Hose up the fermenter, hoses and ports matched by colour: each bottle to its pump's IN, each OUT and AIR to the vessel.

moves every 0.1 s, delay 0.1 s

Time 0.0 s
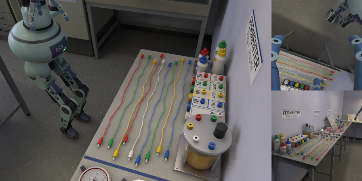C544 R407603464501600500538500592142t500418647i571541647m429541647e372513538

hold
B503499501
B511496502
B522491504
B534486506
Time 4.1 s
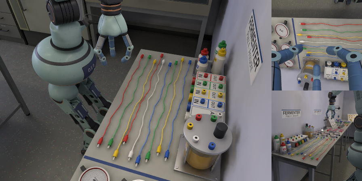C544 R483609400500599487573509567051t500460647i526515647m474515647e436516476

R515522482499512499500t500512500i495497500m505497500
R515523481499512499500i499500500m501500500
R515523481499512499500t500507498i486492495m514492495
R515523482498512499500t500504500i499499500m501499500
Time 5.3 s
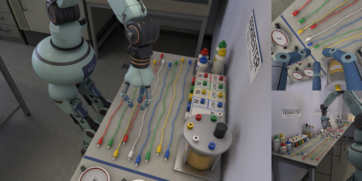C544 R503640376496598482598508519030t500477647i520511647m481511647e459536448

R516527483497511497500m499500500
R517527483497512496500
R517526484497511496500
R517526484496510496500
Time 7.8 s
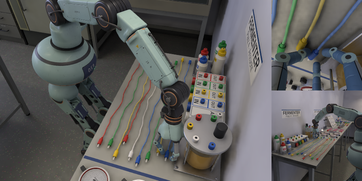C544 R533685356499596473597494475029t500476647i518510645m480512647e481583428

Ri504503502
hold
Rt500505500i500500502m505497500
R499509499
R500513499i499499502m505497500
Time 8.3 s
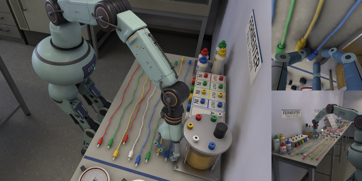C544 R533685356499596473597493475028t500477646i517510645m480511647e481583428

R500515500t500504501i499499502m505497500
R500517500i500499502m505497500
Rt500497501i504501502m503498499
Rt500502499i498497499m508496496
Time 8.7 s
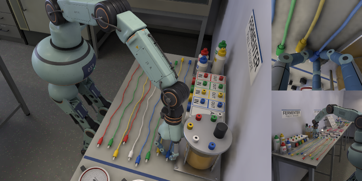C544 R532686356499596472597494475017t500483646i512509645m486508648e481584428

Rt500508496i491493495m514492491
Rt500513495i486490492m518489488
R501516500
Rt500511496i489491493
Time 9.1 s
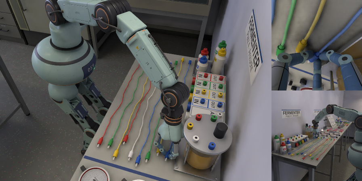C544 R532686356499596472597494475010t500484644i509508643m492507644e481584428

Rm511491492
R501515500501500499500
hold
hold
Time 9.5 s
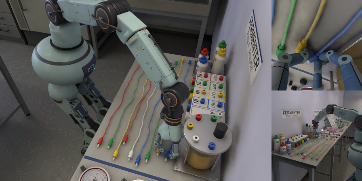C544 R532686356498596472597494475009t500484643i509508643m494507644e481585428

R499507500t500514495i486488490m515488489
R496498501t500523488i476483480m525483478
R492484503t500523487i475482479m525482477
R488468504499501498500t500521488i479484483m519484482
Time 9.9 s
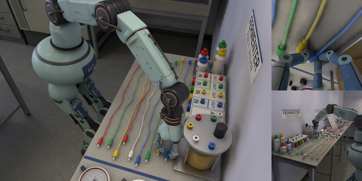C544 R532686356499596473597495475008t500485644i508508643m496507643e481583428

R484461505496506496500t500520489i482486486m516486486
R481461505493511494500t500519489i483487487m514486487
R479463505492514492500
R479466504492514490500m516486485
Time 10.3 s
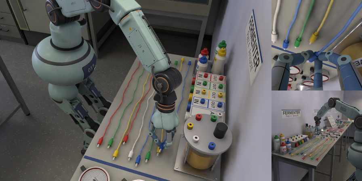C544 R525671358502595467594487468007t500484645i508508643m496507643e476565432

R480470503493513489500
R481473503494513488500
R483475502495512487500
R485476501495512487500
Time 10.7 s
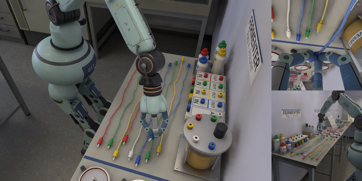C544 R517657359509589456582468452007t500484645i508508643m496506643e468548439

R486477500496511486500
R488478499497510485500i484487488m515486486
R490481498498510485500
R492482498498509484500
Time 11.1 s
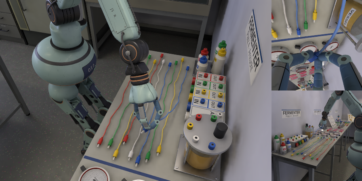C544 R511647359520583448564449443007t500484645i508508643m496506643e460539444

R494483497499508483500
R495483496500508483500
R497484496501507483500
R499486495502506482500
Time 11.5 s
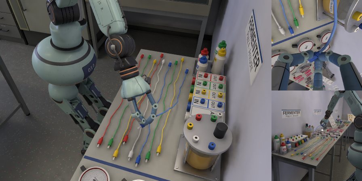C544 R508639357533576443541435437007t500484645i508508643m496506643e454533447

R502486495504506482500
R503488494505505483500
R505488493505504482500
R506489492506504482500
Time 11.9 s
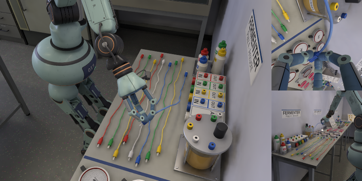C544 R509633355546568443518430431007t500484645i508507643m496506643e451532447

R508490492507503482500
R509491492507502483500
R512491491508501483500
R514492490509500483500
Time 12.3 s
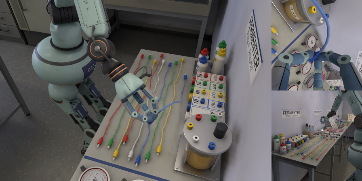C544 R513628352560559447497435424007t500484645i508507643m496506643e449533444

R515494490510498484500t500520488m514485486
R517494490510498484500t500521487i483487487m516484485
R519496489511497485500t500520488i485487488m514485486
R521497489512495486500t500521487i483486487m516484485
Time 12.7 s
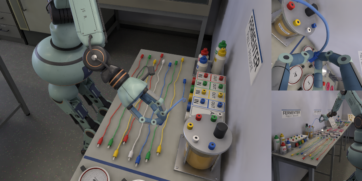C544 R520624348574550455483449416007t500484644i508508643m496506643e449538437

R523498488512494486500t500524485i480485484m519482482
R525499488512494487500t500520489i485488489m514485487
R528502488512492488500t500522486i481486485m517483483
R530503488511490488500t500525484i478484482m520481480
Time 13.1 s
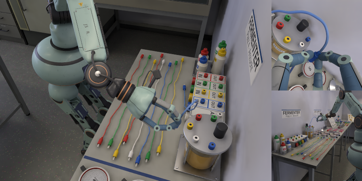C544 R531623343587540470482469407007t500484644i508508643m496507643e451548427

R531506488510489490500t500528481i475482478m523480476
R532508489509488491500
R531511491507489492500i476482479
R527512493505490494500
